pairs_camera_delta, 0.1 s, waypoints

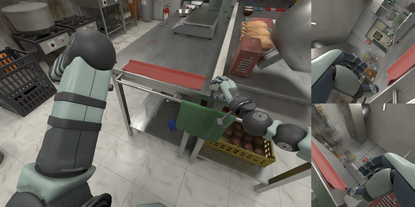R 233 -56 543, -16 -11 98, -14 -98 -13, 39, tips 13 14 105, 18 65 105, 3 66 105, -11 66 102. L -202 -174 651, 19 -6 98, -18 98 9, 40, tips 12 -13 104, 17 -66 105, 3 -66 105, -10 -66 103. Camera 1298, 0 -68 -73

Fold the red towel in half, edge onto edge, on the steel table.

R: position x=+0 y=+1 z=-2 rotation rx=+0.1 ry=+0.0 rz=+0.0 grip=+1 thumb thumb_x=+0 thumb_y=+0 thumb_z=+0 index index_x=+0 index_y=+0 index_z=+0 middle middle_x=+0 middle_y=-1 middle_z=+0 | L: position x=-1 y=+1 z=-2 rotation rx=-0.2 ry=+0.0 rz=-0.5 grip=+1 thumb thumb_x=+0 thumb_y=+0 thumb_z=+0 index index_x=+0 index_y=+0 index_z=+0 middle middle_x=+0 middle_y=+0 middle_z=+0 ring ring_x=+0 ring_y=+0 ring_z=+0
